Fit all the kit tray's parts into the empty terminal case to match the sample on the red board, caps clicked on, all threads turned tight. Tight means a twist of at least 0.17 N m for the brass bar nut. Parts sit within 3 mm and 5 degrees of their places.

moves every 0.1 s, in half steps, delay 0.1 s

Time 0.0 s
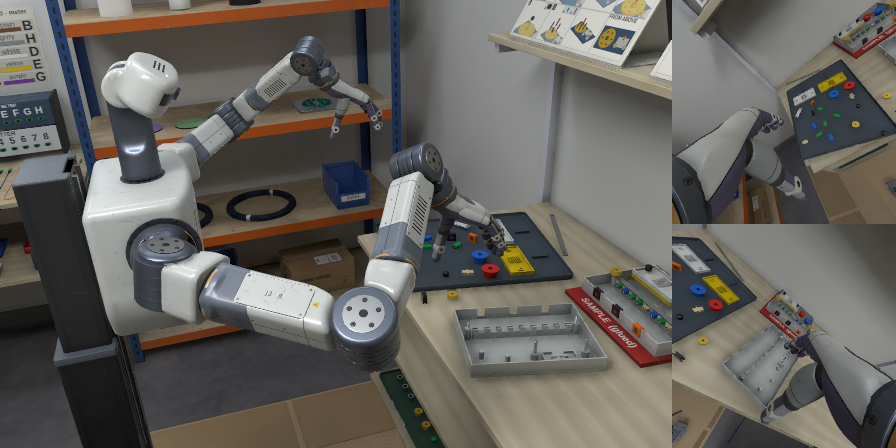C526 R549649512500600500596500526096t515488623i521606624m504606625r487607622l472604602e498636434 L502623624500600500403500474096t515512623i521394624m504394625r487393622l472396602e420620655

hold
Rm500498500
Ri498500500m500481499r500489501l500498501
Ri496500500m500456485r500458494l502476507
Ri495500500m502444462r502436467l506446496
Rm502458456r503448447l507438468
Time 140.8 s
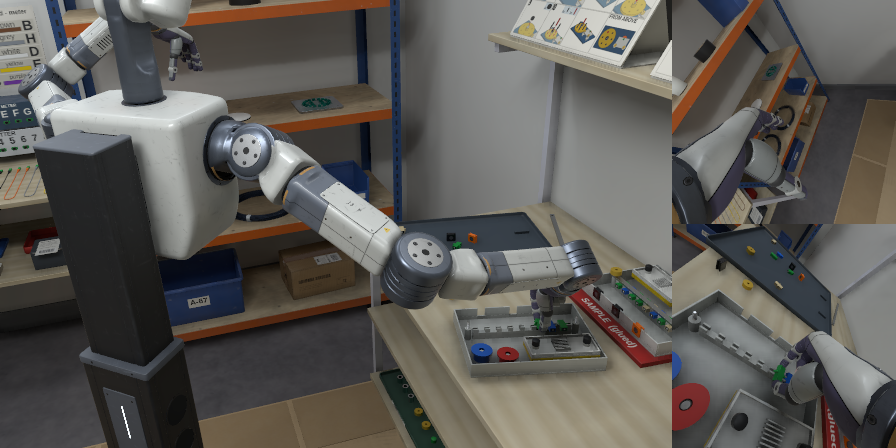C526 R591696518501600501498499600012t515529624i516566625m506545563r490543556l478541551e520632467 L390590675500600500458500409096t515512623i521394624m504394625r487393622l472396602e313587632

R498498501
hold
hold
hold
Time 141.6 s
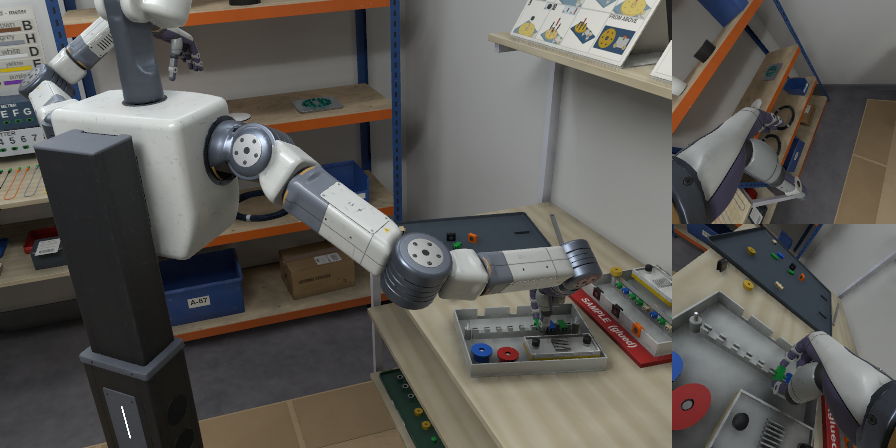C526 R591696518501600500498500600012t516529624i516567625m506545563r490543556l478541551e520632467 L390590675500600500458500409096t515512623i521394624m504394625r487393622l472396602e313587632

R499506498 L500500500
hold
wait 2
Rt501510498i501490498
R500500500t500502500i500498500
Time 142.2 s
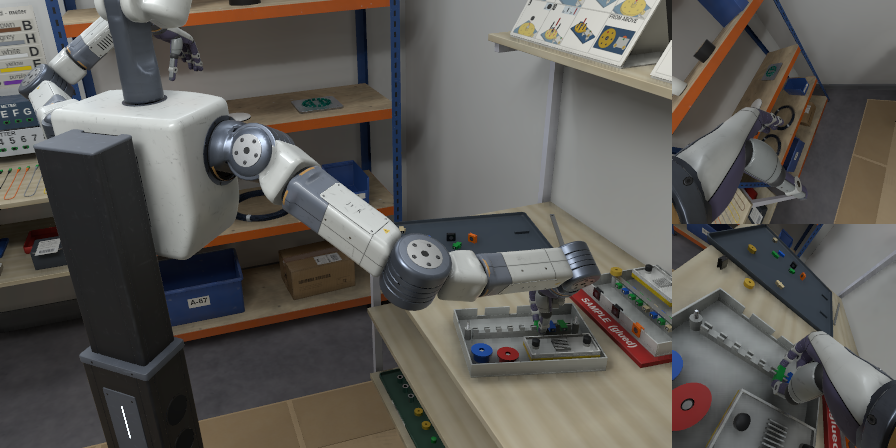C526 R591697518501600500498500600012t516529624i516567625m506545563r490543556l478541551e520632467 L390590675500600500458500409096t515512623i521394624m504394625r487393622l472396602e313587632

R500498500t500498500i500502500
R500492500t500496500i500503500
R500474500t500491500i500506500m500499502r500499501l500499501
R499454503500502500500i500506500m500499505r500499502l501498503
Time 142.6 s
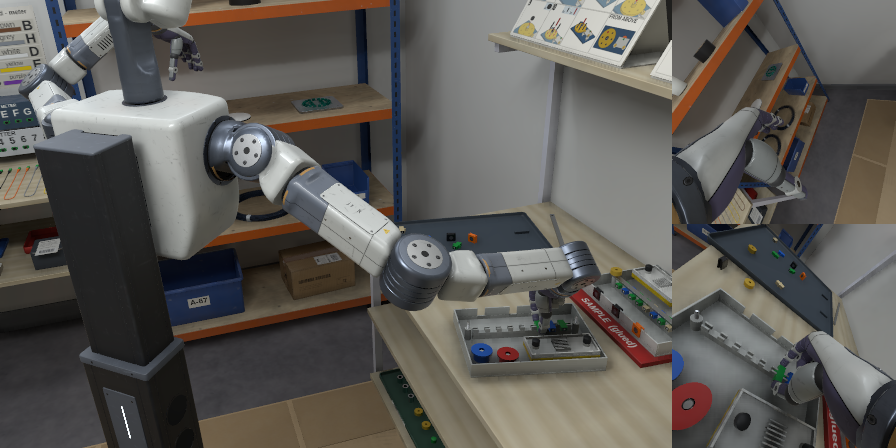C526 R590697518501600500498500600015t516527625i515570626m506545563r490543556l478541551e520632466 L390590675500600500458500409096t515512623i521394624m504394625r487393622l472396602e313587632

R494434516500510500500t499494500i500503500m500500506r500498506l501498505
R483426536500518500500t499498500m500500506r500499504
R468440568500528500500m500500506r500497504
R454462596502536499500m500499505r500499505l500500502e489490479
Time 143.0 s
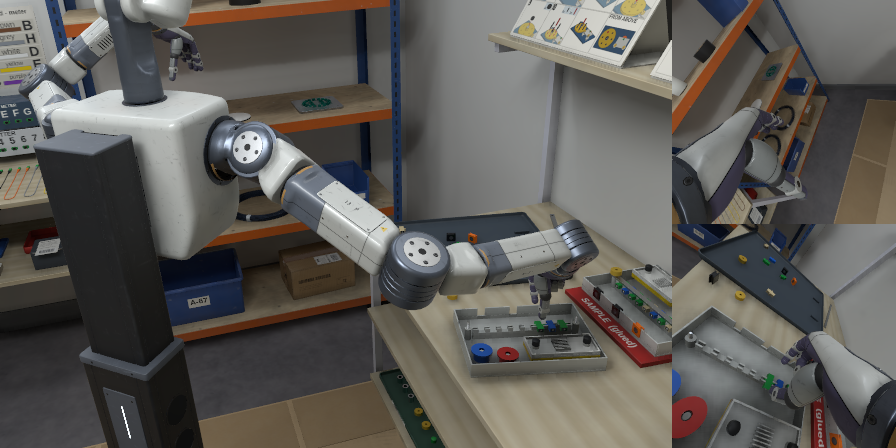C526 R589685521501600500504500600025t515520625i515574626m506545569r490541561l479539555e518629462 L390590675500600500458500409096t515512623i521394624m504394625r487393622l472396602e313587632

R445482615502542499500
R444494618503546501500l500500502
R444498618503550501500m500500501l500500502
R445500615503552501500r500500501
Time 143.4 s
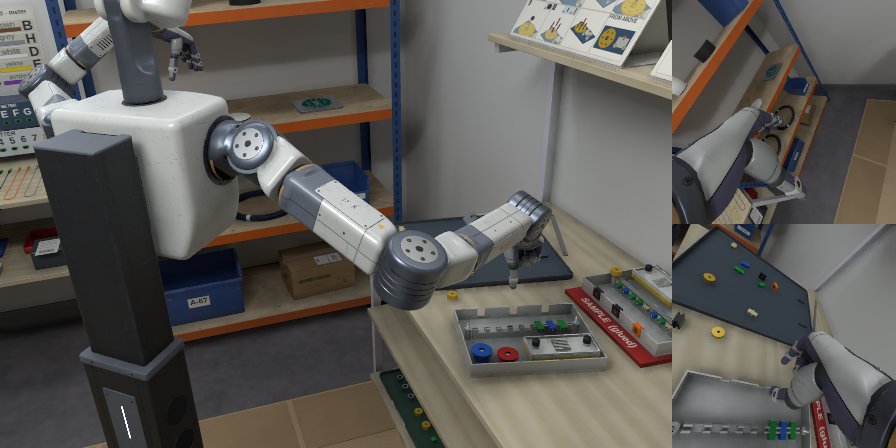C526 R580680541502600500530500595024t515520625i515574626m506543574r490540565l479539558e517626460 L390590675500600500458500409096t515512623i521394624m504394625r487393622l472396602e313587632

R444500613501554502500
R445500615501556502500e547494564
R455500602502552499500e540510572
R461498591502546499500e527534578
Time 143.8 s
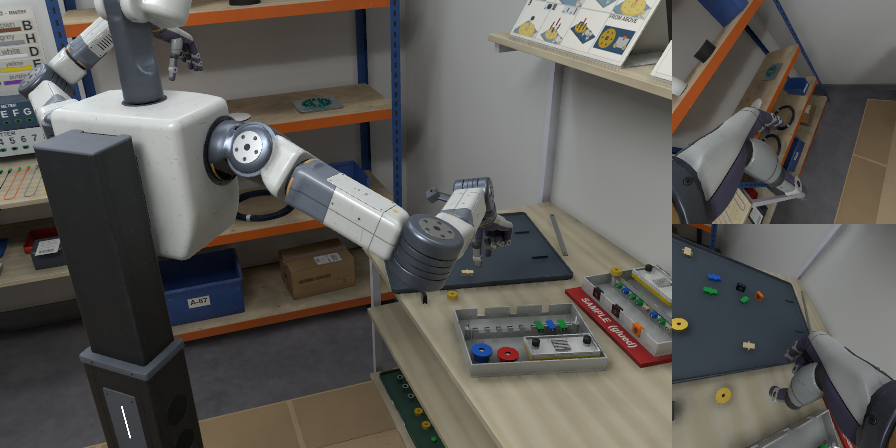C526 R568681567500600499565500576024t515520625i515574626m506544574r490540566l478539559e527624472 L390590675500600500458500409096t515512623i521394624m504394625r487393622l472396602e313587632

R463500581502542499500e503576584
R457502593502546499500e481618613
R448502607500550500500e471624643
R443500620500552500500
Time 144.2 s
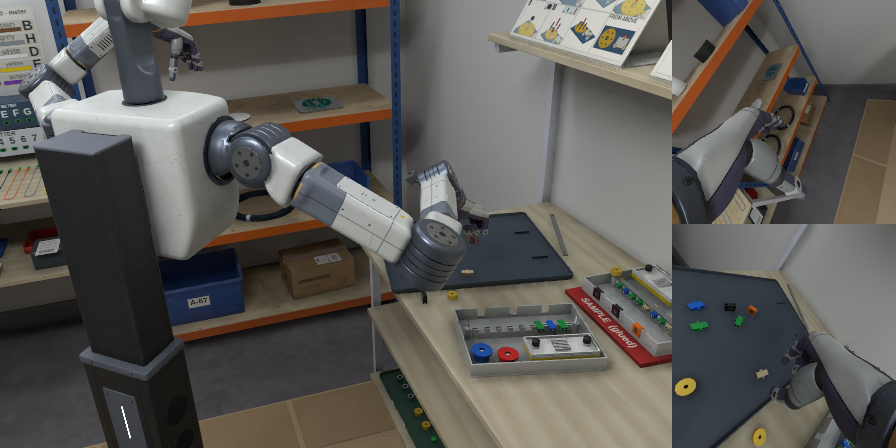C526 R560681584501600500585499552024t515520625i515574626m506544574r490540566l478539559e525643493 L390590675500600500458500409096t515512623i521394624m504394625r487393622l472396602e313587632

R444502622500550500500
R445510620500546500500
R445520611500540500500
R458540584500532500500
